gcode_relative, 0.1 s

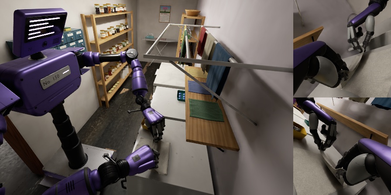R 863 -190 72, 38 38 -85, 60 60 53, 0, tips 27 72 216, 41 92 219, 10 91 218, -18 75 98, -39 73 89. L 865 -1 71, 37 -38 -85, -58 61 -53, 0, tips 28 -74 215, 41 -94 219, 11 -92 218, -18 -75 98, -39 -73 89. Camera 922 -715 936, -17 81 -56, 98 22 3

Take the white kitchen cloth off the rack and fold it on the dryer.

G4 P0
